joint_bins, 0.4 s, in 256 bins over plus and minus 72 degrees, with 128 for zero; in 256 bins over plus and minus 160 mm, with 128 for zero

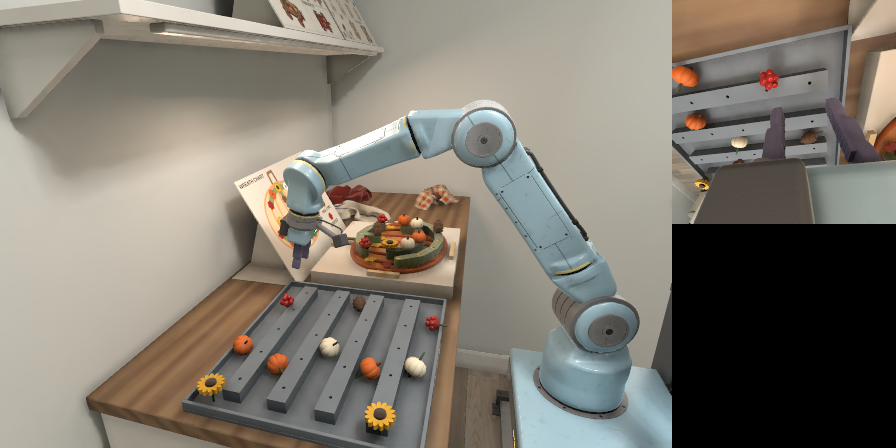R joints -12 29 -10 83 -14 67 -19, 638 51 986, 20 0 -98, 4 -100 1, 42. Torso joints 408. Base. Camera 291 802 1363, 30 -89 -34, -95 -31 -4

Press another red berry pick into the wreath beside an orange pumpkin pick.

125 136 131 125 130 123 131 150 128 128 128 128
